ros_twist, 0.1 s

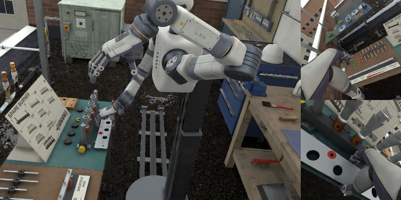R 375 -59 870, 4 -1 -100, 99 -12 4, 62, tips 15 7 125, 24 84 126, 6 84 125, -10 40 62, -21 40 55. L 348 534 1495, 0 0 -100, -100 0 0, 96, tips 15 12 123, 21 -106 124, 4 -106 125, -13 -107 122, -28 -104 102. Base. Camera 371 1211 1832, -16 -84 -52, -99 13 10

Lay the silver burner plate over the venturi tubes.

right_twist: {linear: {x: 0.000, y: 0.000, z: 0.000}, angular: {x: 0.00, y: 0.00, z: 0.00}}
right_gripper: {position: 0.047}
right_thumb: {thumb_x: 0.000, thumb_y: 0.000, thumb_z: 0.000}
right_index: {index_x: 0.000, index_y: 0.000, index_z: 0.000}
right_middle: {middle_x: 0.000, middle_y: 0.000, middle_z: 0.000}
right_ring: {ring_x: 0.000, ring_y: 0.000, ring_z: 0.000}
right_little: {little_x: 0.000, little_y: 0.000, little_z: 0.000}
left_twist: {linear: {x: 0.000, y: 0.000, z: 0.000}, angular: {x: 0.00, y: 0.00, z: 0.00}}
left_gripper: {position: 0.096}
left_thumb: {thumb_x: 0.000, thumb_y: 0.000, thumb_z: 0.000}
left_index: {index_x: 0.000, index_y: 0.000, index_z: 0.000}
left_middle: {middle_x: 0.000, middle_y: 0.000, middle_z: 0.000}
left_ring: {ring_x: 0.000, ring_y: 0.000, ring_z: 0.000}
left_little: {little_x: 0.000, little_y: 0.000, little_z: 0.000}
cmd_vel: {linear: {x: 0.000, y: 0.000}, angular: {z: 0.00}}
